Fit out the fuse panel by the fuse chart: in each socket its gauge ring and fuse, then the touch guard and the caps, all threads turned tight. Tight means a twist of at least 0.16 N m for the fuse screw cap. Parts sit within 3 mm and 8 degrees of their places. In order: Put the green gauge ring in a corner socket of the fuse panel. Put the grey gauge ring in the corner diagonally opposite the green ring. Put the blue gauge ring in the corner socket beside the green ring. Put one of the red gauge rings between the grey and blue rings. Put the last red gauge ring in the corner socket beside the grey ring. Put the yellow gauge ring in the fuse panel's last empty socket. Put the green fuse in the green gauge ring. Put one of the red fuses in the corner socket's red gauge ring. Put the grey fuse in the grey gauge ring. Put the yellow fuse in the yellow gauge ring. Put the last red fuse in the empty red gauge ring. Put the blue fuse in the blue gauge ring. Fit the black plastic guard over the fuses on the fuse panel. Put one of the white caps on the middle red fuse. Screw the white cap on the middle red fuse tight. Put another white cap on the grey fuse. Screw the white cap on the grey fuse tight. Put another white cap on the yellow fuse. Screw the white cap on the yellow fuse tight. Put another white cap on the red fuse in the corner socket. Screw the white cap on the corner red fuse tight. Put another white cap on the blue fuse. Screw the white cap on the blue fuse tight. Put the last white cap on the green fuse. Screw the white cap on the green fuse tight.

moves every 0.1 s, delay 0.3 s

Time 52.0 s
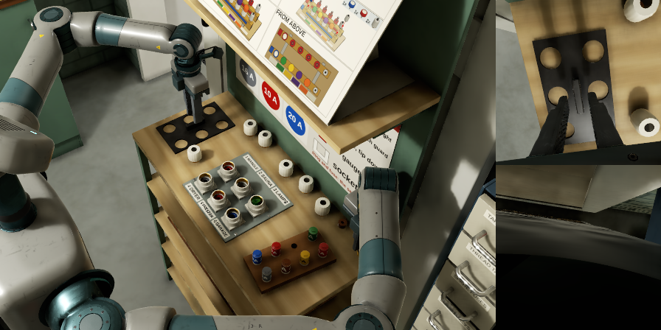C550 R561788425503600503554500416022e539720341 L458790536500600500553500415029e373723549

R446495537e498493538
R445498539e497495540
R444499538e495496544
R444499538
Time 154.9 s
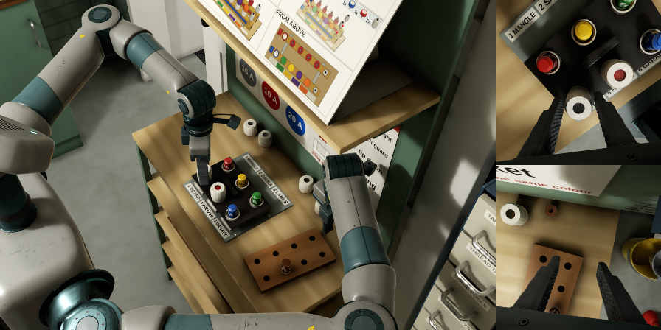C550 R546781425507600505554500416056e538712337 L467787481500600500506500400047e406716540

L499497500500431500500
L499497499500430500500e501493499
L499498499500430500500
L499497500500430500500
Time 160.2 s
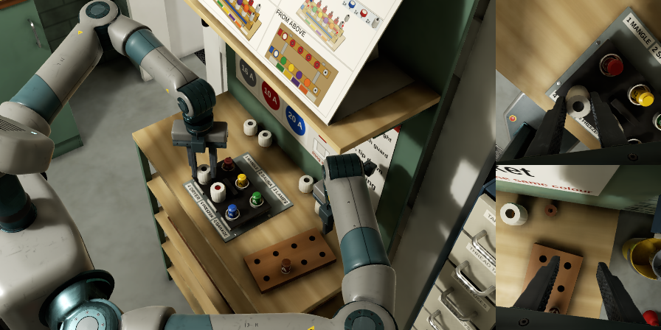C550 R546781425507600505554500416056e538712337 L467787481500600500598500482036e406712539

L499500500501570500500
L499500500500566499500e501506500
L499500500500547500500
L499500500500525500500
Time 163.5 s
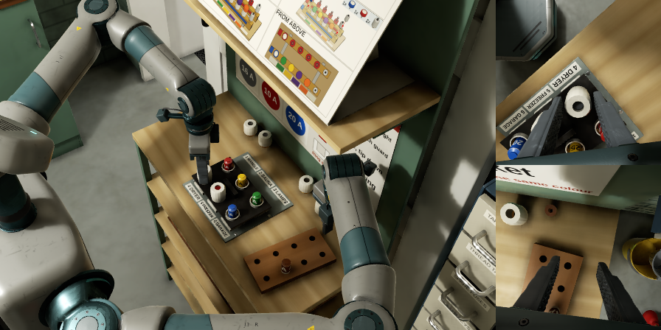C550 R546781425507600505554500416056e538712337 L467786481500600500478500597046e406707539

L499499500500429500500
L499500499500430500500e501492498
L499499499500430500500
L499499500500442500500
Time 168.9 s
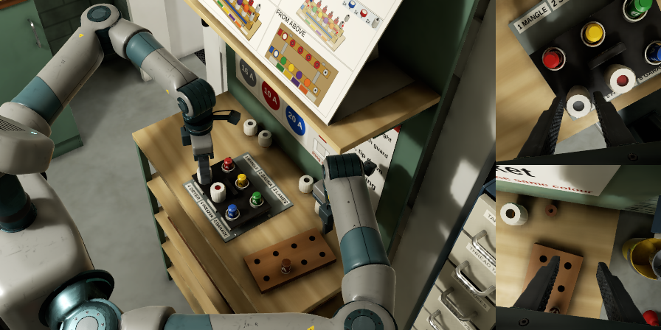C550 R546781425507600505554500416056e538712337 L467787481500600500526500403046e406716540

L499498500500430500500
L499498500500430500500
L499499500500431499500e500495499
L499499500500431499500
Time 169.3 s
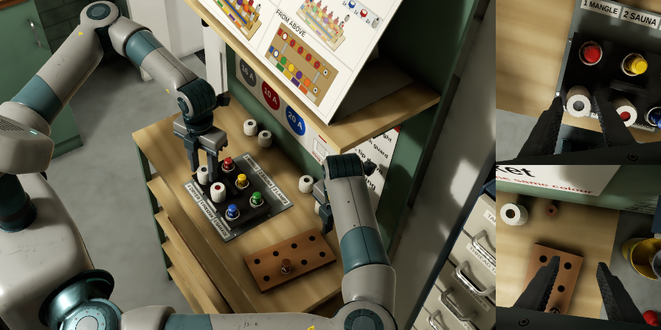C550 R546781425507600505554500416056e538712337 L467786481500600500588500452046e406714540

L499499499500430500500e501492498
L499499499500430500500
L499499500500430500500
L499499500500430499500
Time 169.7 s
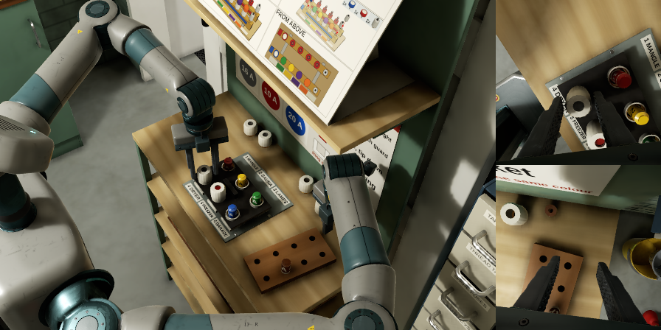C550 R546781425507600505554500416056e538712337 L467786481500600500591500542046e406711539

L499499500500430499500e500494499
L499499500500431500500
L499499499500431500500
L499499499500430500500e501493498
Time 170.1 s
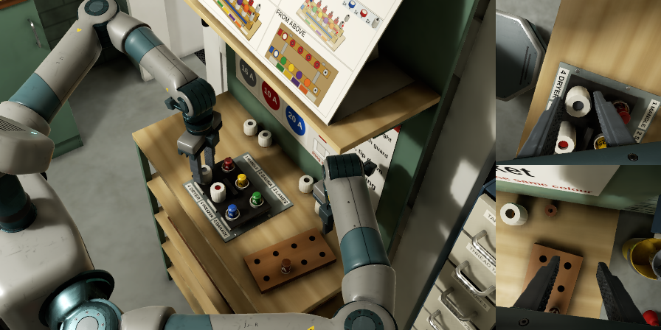C550 R546781425507600505554500416056e538712337 L467786481500600500530500595046e406709539

L499499499500430500500
L499499500500430500500
L499499500500430500500e501493498
L499499500500430499500
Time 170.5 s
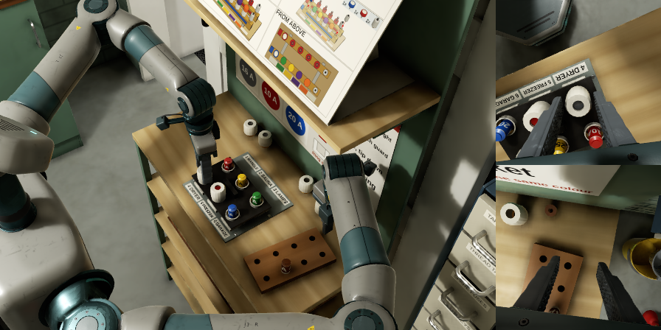C550 R546781425507600505554500416056e538712337 L467786481500600500459500591046e406707539

L499499500500443499500
L499499500500465500500
L499499500
hold
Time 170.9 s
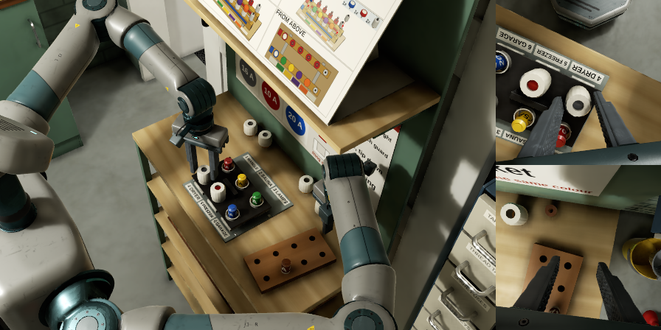C550 R546781425507600505554500416056e538712337 L467786481500600500405500532046e406704538

hold
hold
L499499500500500500460
L499499500500500500460
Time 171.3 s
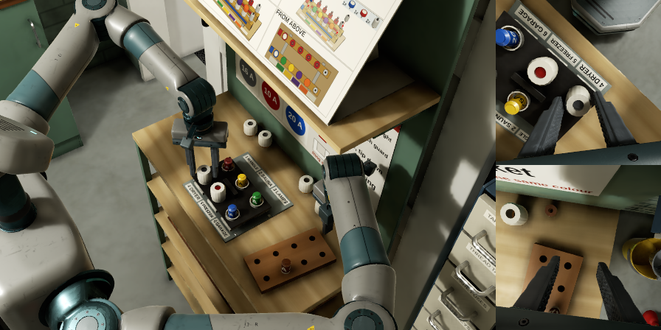C550 R546781425507600505554500416056e538712337 L467786481500600500401500511046e406703538

L499499500500500500460
L499499499500500499490
L499499499500504499490
L499499499500523500490e501501500
L499500499500545500500
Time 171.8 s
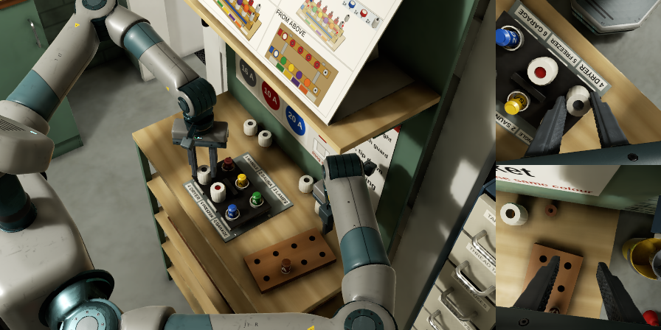C550 R546781425507600505554500416056e538712337 L467786481500600500401500511037e406703538

L499500500500561500500
L498500500500568500500e500509502
L498500500500569500500
L498500500500570500500
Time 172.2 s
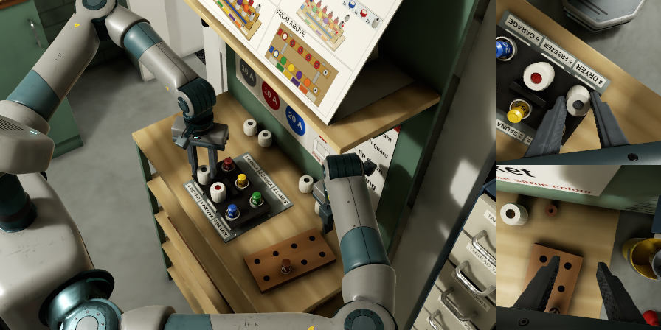C550 R546781425507600505554500416056e538712337 L467786481500600500409500542037e406704538

L498500500500570500500e500508502
L498500500500570500500
L498500500500570500500
L498500500500570500500
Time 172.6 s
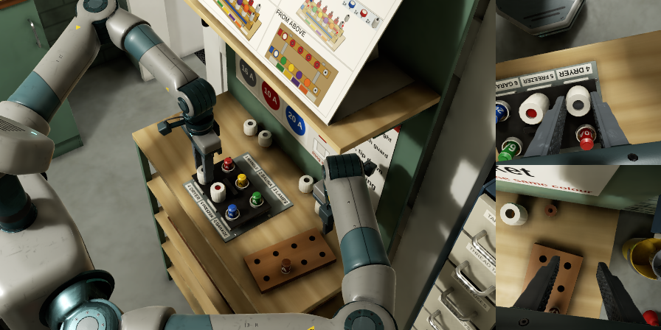C550 R546781425507600505554500416056e538712337 L467786481500600500459500591037e406706538

L498500500500570500500e501507501
L498500500500570500500
L498500500500569500500
L498500500500569500500
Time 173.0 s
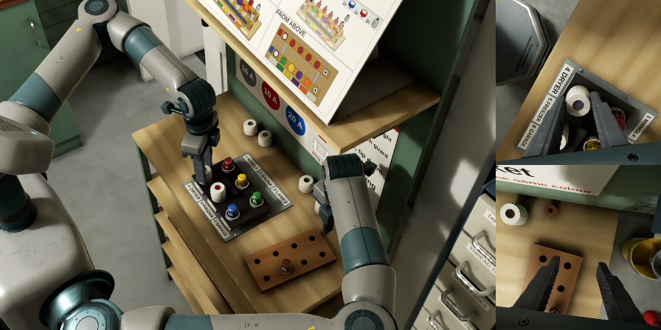C550 R546781425507600505554500416056e538712337 L467786481500600500540500592037e406709539

L499500500500570500500e502507500
L499500500500570500500
L499500500500570500500
L499500500500570500500e500505501
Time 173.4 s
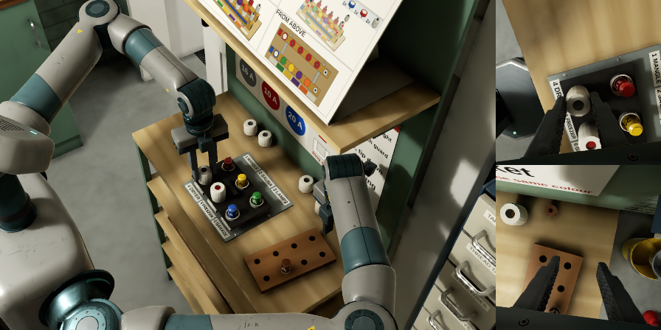C550 R546781425507600505554500416056e538712337 L467786481500600500594500533037e406711539

L499500500500570500500
L499500500500570500500
L499500500500570500500
L498500500501567500500e502507500
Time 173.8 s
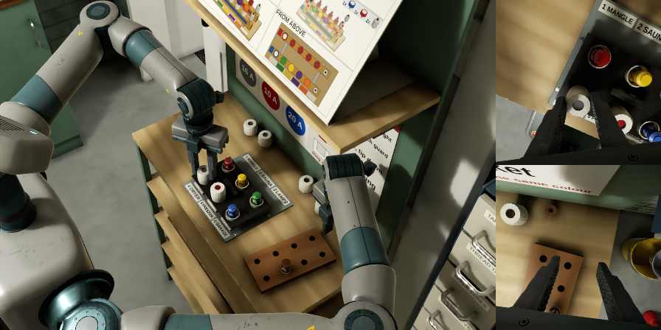C550 R546781425507600505554500416056e538712337 L467787481500600500588500452037e406713540

L498500500500548500500
hold
L498499500500510500500
hold
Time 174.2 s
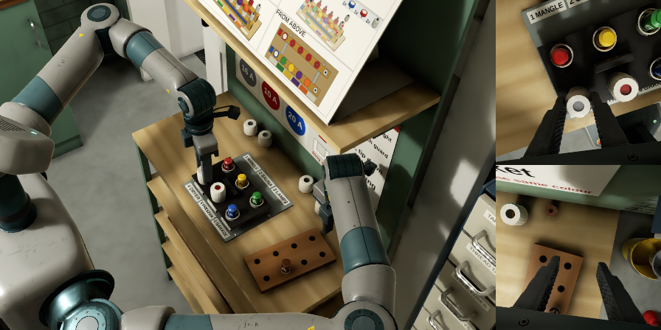C550 R546781425507600505554500416056e538712337 L467787481500600500518500402037e406715540

hold
hold
L499499500500511500500
L499500500500520500500
